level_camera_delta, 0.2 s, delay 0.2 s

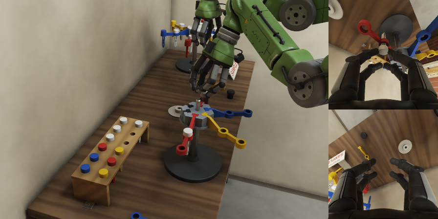R 159 413 1134, 0 100 0, -70 0 -72, 29, tips 18 -23 146, 18 22 146, -18 23 146, -18 -23 146. L 118 447 838, -39 89 -22, 45 -2 -89, 18, tips 18 17 147, 18 -17 146, -18 -9 143, -18 9 143. Base. Camera 647, 2 52 85, 100 -3 0

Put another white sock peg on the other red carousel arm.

R500500500500500500501t500500500i500500500m500499500r500499499 L500502500500500500485t500495498i499507498m500500500r500500500 B500500500
